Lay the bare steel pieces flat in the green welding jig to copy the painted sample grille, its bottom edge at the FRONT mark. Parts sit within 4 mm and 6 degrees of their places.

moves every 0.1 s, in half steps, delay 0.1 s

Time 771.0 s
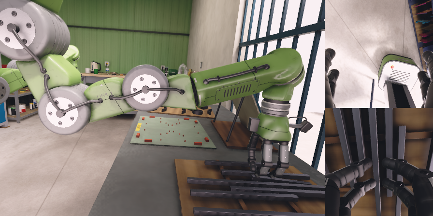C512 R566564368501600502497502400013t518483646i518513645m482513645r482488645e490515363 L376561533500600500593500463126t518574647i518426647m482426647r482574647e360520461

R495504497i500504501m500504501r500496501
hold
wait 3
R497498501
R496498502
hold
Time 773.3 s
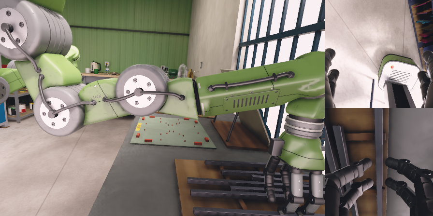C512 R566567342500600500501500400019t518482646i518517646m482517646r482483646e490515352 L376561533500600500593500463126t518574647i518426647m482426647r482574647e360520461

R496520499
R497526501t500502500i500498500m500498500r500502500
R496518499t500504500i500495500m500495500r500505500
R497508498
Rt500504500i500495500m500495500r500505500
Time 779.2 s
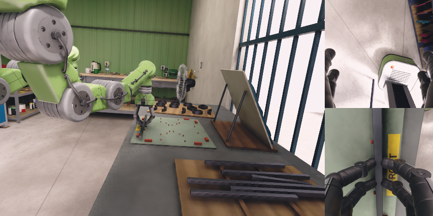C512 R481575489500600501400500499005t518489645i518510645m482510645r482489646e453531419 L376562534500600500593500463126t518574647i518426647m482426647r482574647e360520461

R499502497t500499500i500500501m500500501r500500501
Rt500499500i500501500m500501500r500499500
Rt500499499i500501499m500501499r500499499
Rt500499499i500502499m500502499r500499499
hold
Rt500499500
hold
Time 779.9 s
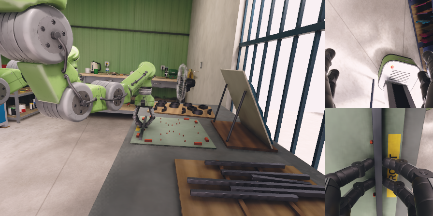C512 R481576489501600501400501499012t518486645i518514646m482514646r482486646e453531419 L376562534500600500593500463126t518574647i518426647m482426647r482574647e360520461

R501496496
R501488496t500501500
R502474494500502500500
R514456483499508502500t500500501i500502500m500502500r500499500
R529444469499514502500t500498501i500503500m500503500r500498500
R550458445500526500500t500497501i500503501m500503501r500497501e520472468 Le501502503
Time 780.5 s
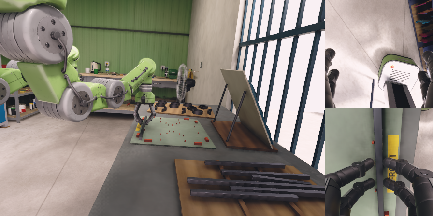C512 R482570488500600500400500501012t518486645i518514646m482514646r482486646e454528418 L376562534500600500593500463126t518574647i518426647m482426647r482574647e360520461

R569480421500536500500
R580494409499542502500
R583500409499544502500r500499500
R584500410499544502500
R583502409497544501500
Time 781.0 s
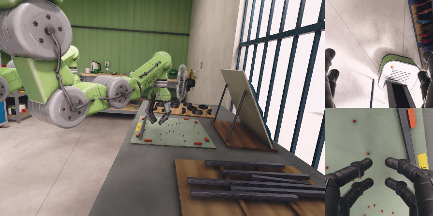C512 R500564468500600501406499534018t518483646i518517647m482517647r482483647e461527406 L376561533500600500593500463126t518574647i518426647m482426647r482574647e360520461

R584500407498544499500
R584500407498544499500t500499500
R582500406497544501500
R583498409497544501500
R583498409498544499500
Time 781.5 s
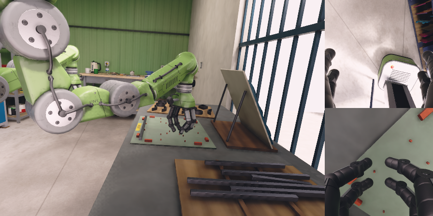C512 R523565443499600501428499570019t518483646i518517647m482517647r482482647e469528394 L376561533500600500593500463126t518574647i518426647m482426647r482574647e360520461

R581500410500542500500
R581500410500542500500
R580498409498544499500
R581498408498544499500
R580498412498542499500
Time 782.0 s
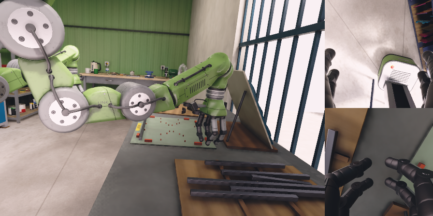C512 R544565421499600501459499591019t518482646i518517647m482517647r482482647e482528385 L376561533500600500593500463126t518574647i518426647m482426647r482574647e360520461

R573502419499538497500
R562504428499534497500
R539508454499522497500
R519512476499512497500
R503508492
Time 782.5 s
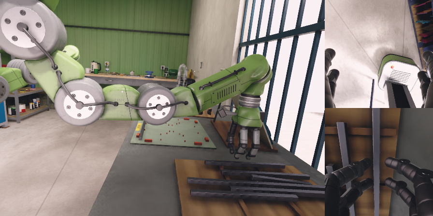C512 R565566398499600500495500600019t518482646i518517647m482517647r482482647e494527378 L376561533500600500593500463126t518574647i518426647m482426647r482574647e360520461

R498500499
hold
hold
hold
hold
R494498501
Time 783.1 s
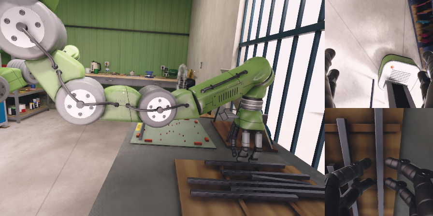C512 R566568397500600500497500600019t518482646i518517647m482517647r482482647e495529378 L376561533500600500593500463126t518574647i518426647m482426647r482574647e360520461

hold
R496498502
R497498501
hold
hold
R492502497
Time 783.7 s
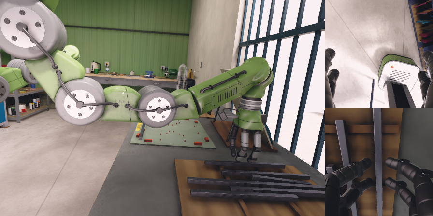C512 R565568398500600500497500600019t518482646i518517647m482517647r482482647e495529378 L376561533500600500593500463126t518574647i518426647m482426647r482574647e360520461

R488506496498500499500
R491518499e492510502
R496526499t500502500i500497500m500497500r500503500e493512500
R497518501t500504500i500495500m500495500r500505500e497510501
R498508499i500495500m500494500r500505500e500506500
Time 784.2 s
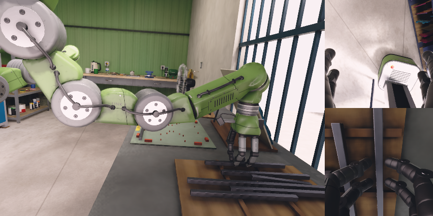C512 R564572398500600499497501600017t518483646i518516647m482516647r482483647e493531378 L376561533500600500593500463126t518574647i518426647m482426647r482574647e360520461

Rt500504501i500495500m500494500r500505500
R497498498t500504501i500494500m500497500r500505500
Rt500505500i500500499m500500499r500501499
Rt500507497i500489495m500488495r500511495
Rt500520489i500470483m500469482r500529483
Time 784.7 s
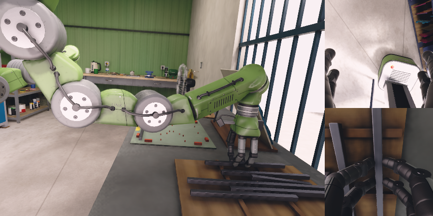C512 R564573398500600499497501600009t518488648i518513647m482513647r482487647e492532378 L376561533500600500593500463126t518574647i518426647m482426647r482574647e360520461

R497488501t500530480i500456468m500455467r500543469
R494474505t500533477i500453463m500453462r500545465
R480462522t500532478i500454464m500454463
R464460541t500531479r500544466
R446472565
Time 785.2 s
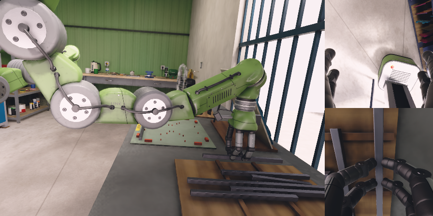C512 R561568401500600499497501600005t519490645i518511646m482511646r482490646e492530379 L376561533500600500593500463126t518574647i518426647m482426647r482574647e360520461

R432488584
R426496592
R425496594501502498500
R425494594
R426494592
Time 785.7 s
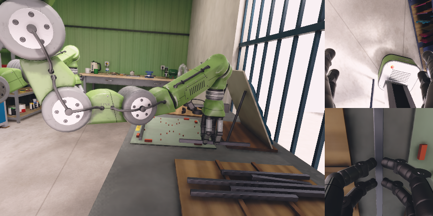C512 R545566422501600499498501600005t519490646i518511646m482511646r482490646e481531388 L376561534500600500593500463126t518574647i518426647m482426647r482574647e360520461

R425496591
R425498591
R426498592502502501500
R427496591
R431494586
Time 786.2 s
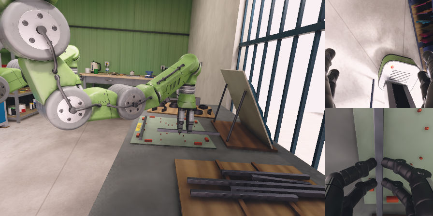C512 R523566451501600499499501600005t519490645i518511646m482511646r482490646e472531399 L376561534500600500593500463126t518574647i518426647m482426647r482574647e360520461

R438498576
R452510555
R471522531
R489522512
R497516501
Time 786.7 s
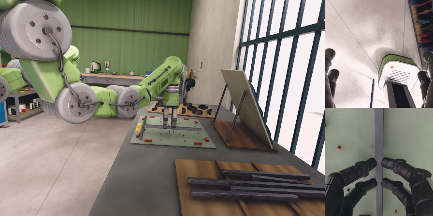C512 R510570467501600499499501600005t519490645i518511646m482511646r482490646e467534409 L376562534500600500593500463126t518574647i518426647m482426647r482574647e360520461

R499506497
hold
hold
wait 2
R501498496
R502498494
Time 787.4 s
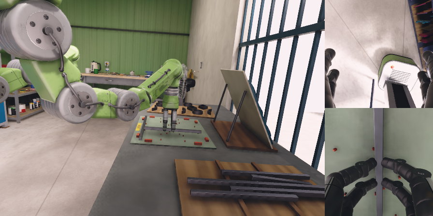C512 R510571467501600500499500600005t519490645i518511646m482511646r482490646e467536409 L376561534500600500593500463126t518574647i518426647m482426647r482574647e360520461

hold
hold
hold
R497500498499500497500
R497504498
R497508498
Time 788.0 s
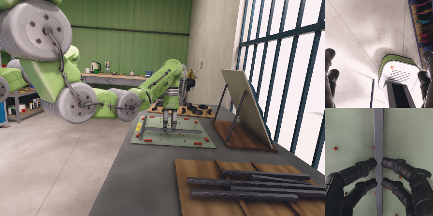C512 R511572467501600500499500600005t519490645i518511646m482511646r482490646e467536409 L376561534500600500593500463126t518574647i518426647m482426647r482574647e360520461

R497510498e500504500
R495510497e498502499
R494506498e497500498
R492504497
R493504495t500524485i500462475m500462475r500535477
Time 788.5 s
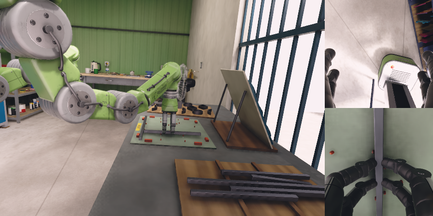C512 R510575467502600500499500600005t519490645i518511646m482511646r482490645e466538408 L376561534500600500593500463126t518574647i518426647m482426647r482574647e360519461

R495504497t500509496i500485494m500485494r500513495
Rt500499500i500500501m500499500r500499500
Rt500499500i500501500m500501500r500499500
Rt500499500i500502500m500501500r500499500
R498500496t500499499i500502499m500501499r500499499
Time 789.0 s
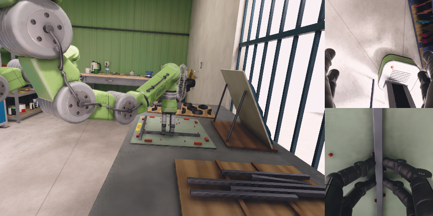C512 R509576467502600500499500600008t518488646i518513647m482512647r482488646e465538408 L376561534500600500593500463126t518574647i518426647m482426647r482574647e360519460

Rt500497499i500502499m500502499r500497499
hold
Rt500499500r500498500
R499496497t500500501i500501500m500501500
R499484497t500499501m500501500r500499501
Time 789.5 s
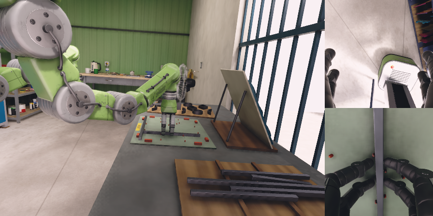C512 R509576467502600500499500600014t518485645i518516646m482515646r482485645e465538408 L376561534500600500593500463126t518574647i518426647m482426647r482574647e360519461

R502472494t500498501m500501500
R507456476r500499501
R516444453t500498500i500501500m500501500r500498500
R529458423m500501500
R540482396t500499500r500499500
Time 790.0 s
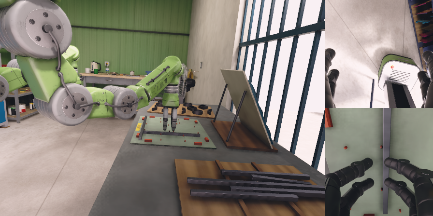C512 R510569464502600500499500600016t518484646i518516646m482516646r482484646e466533405 L376562534500600500593500463126t518574647i518426647m482426647r482574647e360519461

R548496382499498502500
R550500379
R548500378499500502500
R547500379
R547500379
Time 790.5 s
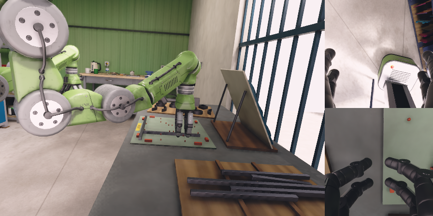C512 R522565435502600501498499600018t518483646i518517646m482517646r482483646e466531387 L376561533500600500593500463126t518574647i518426647m482426647r482574647e360519461

R547500379
R548500378497500501500
R548502378
R548502378
R547498379
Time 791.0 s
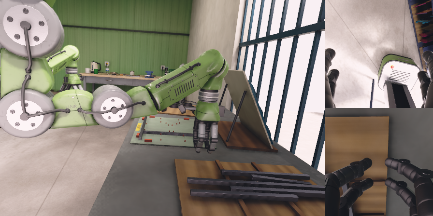C512 R536565399501600501498499600018t518483646i518517646m482517646r482483646e468530374 L376561533500600500593500463126t518574647i518426647m482426647r482574647e360519461

R546498381499500502500
R546500381
R542502390
R537504404
R524510437
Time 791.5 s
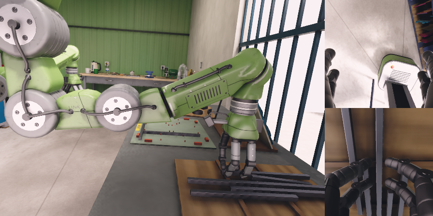C512 R549565367499600501498499600018t518483646i518517646m482517646r482483646e477527362 L376561533500600500593500463126t518574647i518426647m482426647r482574647e360519461

R510514468
R502508487
R499500497 L497500501
hold
hold
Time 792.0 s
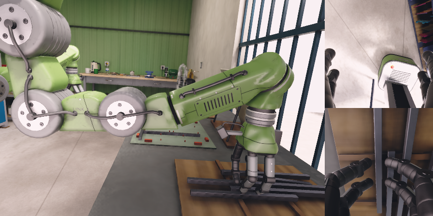C512 R553568358500600500498500600018t518483646i518517646m482517646r482483646e480529359 L376561533500600500593500463126t518574647i518426647m482426647r482574647e360519461

hold
hold
R497500501
R496500502
hold
hold
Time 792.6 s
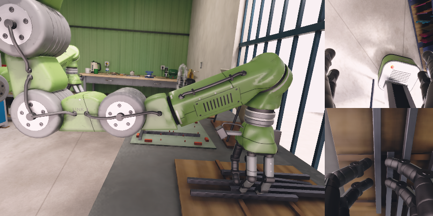C512 R553568358500600500498500600018t518483646i518517646m482517646r482483646e479529359 L376561533500600500593500463126t518574647i518426647m482426647r482574647e360519461

hold
R496500495
R493504493500502500500
R492504490e492496497 Le502502501
R492502490
R495506494
